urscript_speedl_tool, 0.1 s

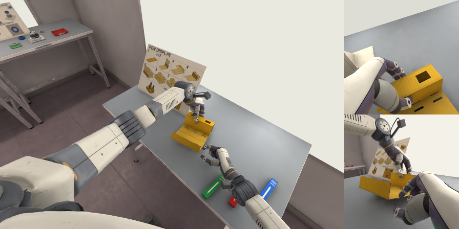R 148 658 343, -67 55 51, 24 -49 84, 11, tips 15 28 124, 15 65 125, 7 44 74, -10 41 66, -21 39 60. L 143 644 535, 12 92 -39, -54 -27 -80, 41, tips 17 -17 125, 24 -73 125, 6 -72 125, -10 -43 56, -22 -42 51. Camera 1558, 0 75 66, 100 0 0

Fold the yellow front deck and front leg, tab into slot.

speedl(in_tool([0.006, 0.013, 0.010, 0.08, 0.07, -0.01]), a=5) # right
rq_move(222) # right
set_thumb([0.004, -0.019, 0.001]) # right
set_index([0.002, 0.016, 0.000]) # right
set_middle([0.000, 0.000, 0.000]) # right
set_ring([0.000, 0.000, 0.000]) # right
set_little([0.000, 0.000, 0.000]) # right
speedl(in_tool([0.000, 0.000, 0.000, 0.00, 0.00, 0.00]), a=5) # left
rq_move(186) # left
set_thumb([0.000, 0.000, 0.000]) # left
set_index([0.000, 0.000, 0.000]) # left
set_middle([0.000, 0.000, 0.000]) # left
set_ring([0.000, 0.000, 0.000]) # left
set_little([0.000, 0.000, 0.000]) # left
